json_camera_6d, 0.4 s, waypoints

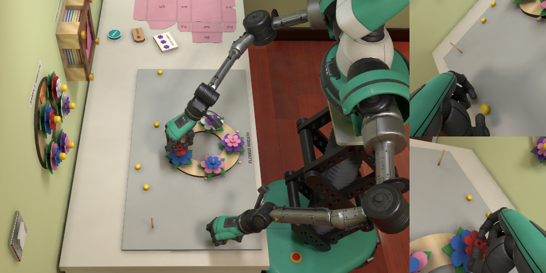R -82 44 1808, -2 65 76, -88 35 -33, 6, tips 18 31 106, 18 60 107, 7 43 70, -10 41 63, -21 39 57. L 60 305 1649, -2 64 77, 97 20 -13, 16, tips 17 -25 106, 17 -68 108, 7 -44 74, -10 -41 66, -21 -39 59. Base. Camera 1491, 2 -64 -77
{"right": {"position": [-0.082, 0.044, 1.808], "rotation": [0.483, 0.675, -0.558, -0.876, 0.355, -0.328], "gripper": 0.006, "thumb": [0.018, 0.031, 0.106], "index": [0.018, 0.060, 0.107], "middle": [0.007, 0.043, 0.070], "ring": [-0.010, 0.041, 0.063], "little": [-0.021, 0.039, 0.057]}, "left": {"position": [0.060, 0.305, 1.649], "rotation": [0.236, -0.743, 0.626, 0.971, 0.196, -0.134], "gripper": 0.016, "thumb": [0.017, -0.025, 0.106], "index": [0.017, -0.068, 0.108], "middle": [0.007, -0.044, 0.074], "ring": [-0.010, -0.041, 0.066], "little": [-0.021, -0.039, 0.059]}, "base": [0.000, 0.000, 0.000]}

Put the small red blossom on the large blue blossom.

{"right": {"position": [-0.084, 0.046, 1.812], "rotation": [0.430, 0.695, -0.576, -0.902, 0.311, -0.299], "gripper": 0.003, "thumb": [0.018, 0.032, 0.105], "index": [0.018, 0.057, 0.106], "middle": [0.007, 0.044, 0.067], "ring": [-0.010, 0.042, 0.060], "little": [-0.021, 0.040, 0.055]}, "left": {"position": [0.060, 0.304, 1.649], "rotation": [0.236, -0.743, 0.626, 0.971, 0.196, -0.134], "gripper": 0.016, "thumb": [0.017, -0.025, 0.106], "index": [0.017, -0.068, 0.107], "middle": [0.007, -0.044, 0.074], "ring": [-0.010, -0.041, 0.065], "little": [-0.021, -0.039, 0.060]}, "base": [0.000, 0.000, 0.000]}
